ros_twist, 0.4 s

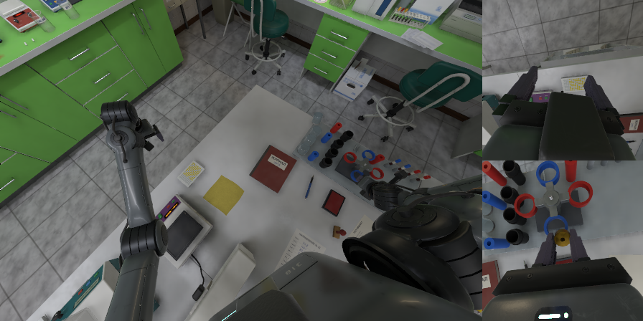R 85 -570 135, 21 -53 -82, -93 -37 0, 29. L 662 145 228, 14 10 -99, 4 -99 -10, 94. Camera 208 -28 814, 31 -18 -93, -50 -86 0

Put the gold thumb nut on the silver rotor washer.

right_twist: {linear: {x: 0.035, y: -0.064, z: 0.039}, angular: {x: 0.51, y: 0.13, z: -0.21}}
right_gripper: {position: 0.021}
left_twist: {linear: {x: 0.000, y: 0.000, z: 0.000}, angular: {x: 0.00, y: 0.00, z: 0.00}}
left_gripper: {position: 0.094}
